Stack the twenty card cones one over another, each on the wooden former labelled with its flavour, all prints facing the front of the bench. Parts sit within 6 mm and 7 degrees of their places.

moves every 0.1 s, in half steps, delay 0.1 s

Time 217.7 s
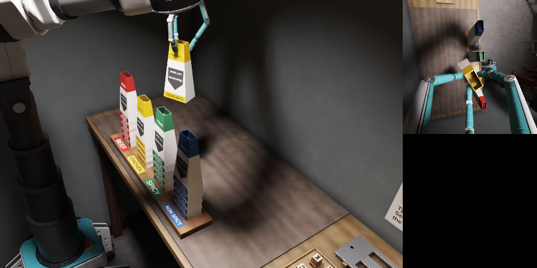C535 R486588482490598484401491509033t500479699i523513699m482509699e487529406

R374514523500560500500
R393536520499536502500
R415540517
R447528510
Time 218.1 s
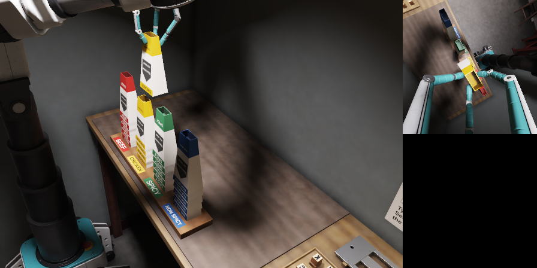C535 R467587486486598489410492543033t500479699i523513699m482509699e486527407

hold
hold
hold
hold
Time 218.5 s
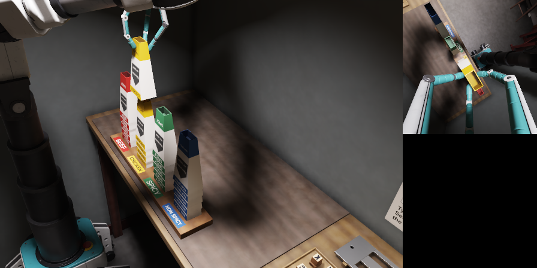C535 R461591487484598489412491546033t500479699i523513699m482509699e487528408

hold
hold
R497500501
R499500502
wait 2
R496498502
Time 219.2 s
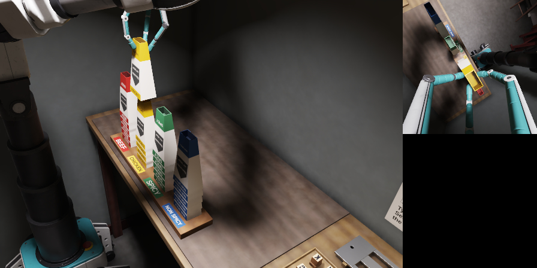C535 R461591487484598489412491546033t500479699i523513699m482509699e487528408

hold
hold
R497526501501502498500e498508487
R498556499502502497500e500520484
R498594499e505536484
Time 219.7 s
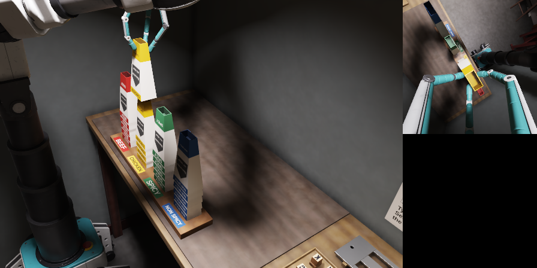C535 R461592487484598490412491546033t500479699i523513699m482509699e487528408

R498620499e509552485
R497638501e511558493
R497642501
R495628501
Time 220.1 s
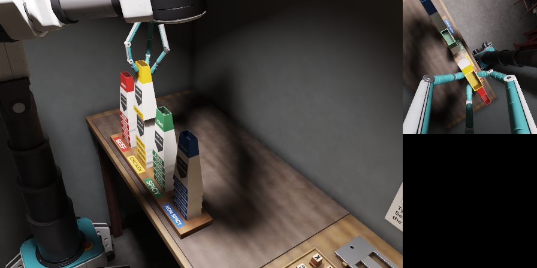C535 R461609487485598490412491547033t500479699i523513699m482509699e488534408

R495610501
R495580501503500499500
R496554500
R497530501
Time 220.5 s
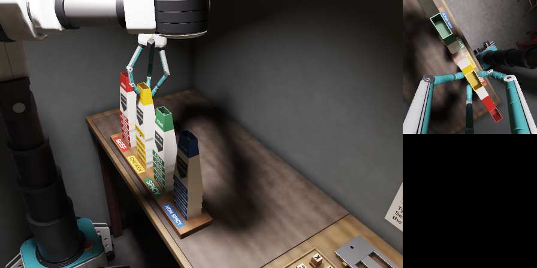C535 R461628487485598490412491547033t500479699i523513699m482509699e490542409

hold
R497504501
hold
hold
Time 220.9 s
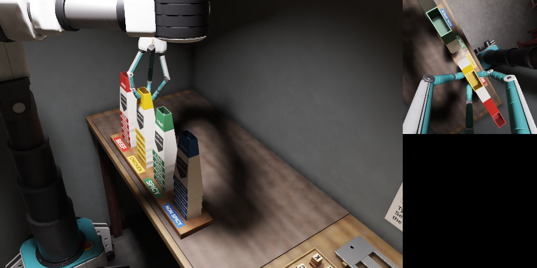C535 R461632487485598491412491547033t500479699i523513699m482509699e490544409

Ri492496498m503500499
R497500501t500493501i501501500m494505501
Rt500475502i517510501m478514502
R497498501t500465501i529516500m468520501
R497496501t500470500i527515500m472517500
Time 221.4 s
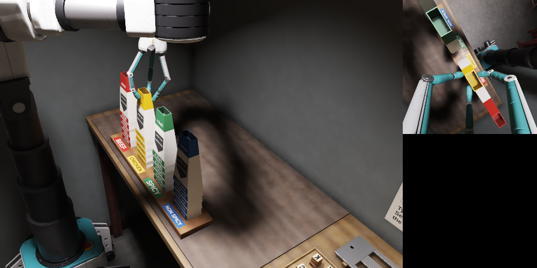C535 R461632487485598491412491547046t500470700i526515700m475514700e490544409

R496488500t500484499
R496464500
R496436502m499501500
R496408502e491458488
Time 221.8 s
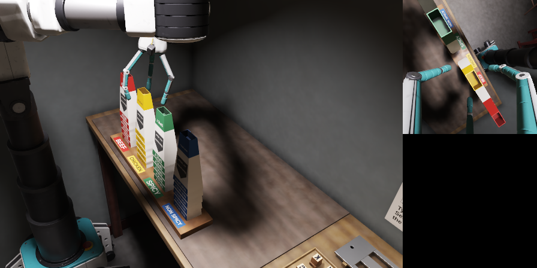C535 R461631487485598491412491547107t500440700i552530700m448530700e490544408

R498390503
R504380505
R514380511
R531390523
